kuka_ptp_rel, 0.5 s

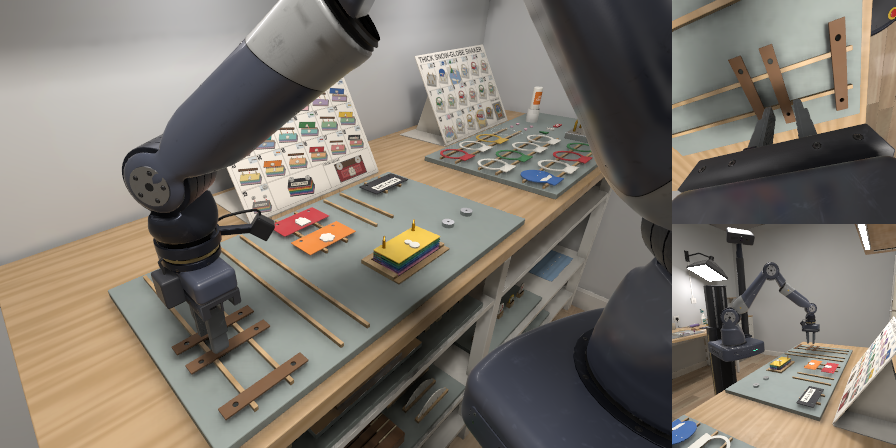R joints -56 49 78 0 52 126, 341 421 59, 0 0 -100, -94 -35 0, 29. Torso joints 499. Base. Camera -64 402 428, 81 -31 -50, -37 -93 -2

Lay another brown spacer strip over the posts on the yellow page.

PTP_REL {A1 -0.57, A2 2.78, A3 -0.66, A4 -0.02, A5 -2.06, A6 0.09}
